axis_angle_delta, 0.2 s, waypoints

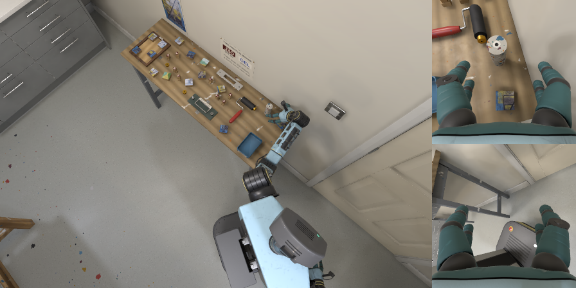R 301 -175 691, 33 78 -54, 36 -63 -69, 112, tips 19 -66 131, 19 66 131, -19 66 131, -19 -66 131. L 382 615 916, -15 61 -77, 97 25 1, 110, tips 19 63 131, 19 -63 131, -19 -63 131, -19 63 131. Base. Camera -92 79 2324, 5 32 -95, 95 -32 -5

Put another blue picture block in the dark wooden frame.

right position: 0.0 0.0 0.0; rotation: -0.77 -0.62 -0.14 0.1; thumb: 0.0 0.0 0.0; index: 0.0 0.0 0.0; middle: 0.0 0.0 0.0; ring: 0.0 0.0 0.0
left position: -0.1 0.0 0.0; rotation: -0.90 -0.44 -0.03 0.1; gripper: 11.0; thumb: 0.0 0.1 0.0; index: 0.0 -0.1 0.0; middle: 0.0 -0.1 0.0; ring: 0.0 0.0 -0.1
base: 1.1 -2.0 0.0
